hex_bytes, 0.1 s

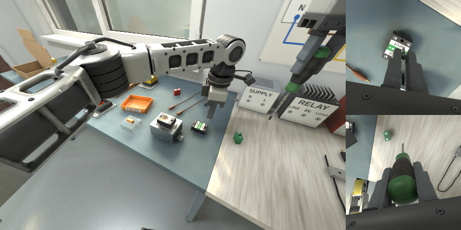R 300 108 278, 0 100 0, 100 0 0, 29. L 134 296 335, 0 100 0, -25 0 -97, 8. Base. Head 6 42. Camera 396, 0 67 74, 100 0 0

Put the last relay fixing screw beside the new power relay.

800800800800800800D3F7FA7FB80C800800800FFF800800800800800
